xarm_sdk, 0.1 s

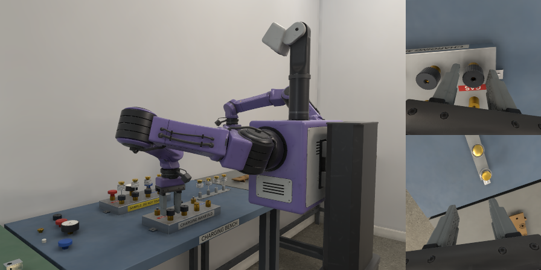R 577 -385 238, 0 0 -100, 98 -18 0, 50. L 435 189 67, 0 0 -100, 26 96 0, 44. Base. Camera -340 908 405, 65 -75 -6, -76 -65 0
right.set_servo_cartesian([577.1, -384.8, 237.7, -179.9, -0.2, 79.6])
right.set_gripper_position(448)
left.set_servo_cartesian([435.1, 188.8, 67.5, -180.0, 0.2, 164.7])
left.set_gripper_position(397)
base.move(0.0, 0.0, 0.0)

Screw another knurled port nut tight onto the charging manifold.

right.set_servo_cartesian([577.2, -385.0, 237.7, -179.9, -0.2, 79.6])
left.set_servo_cartesian([435.2, 188.7, 67.3, -180.0, 0.2, 198.7])
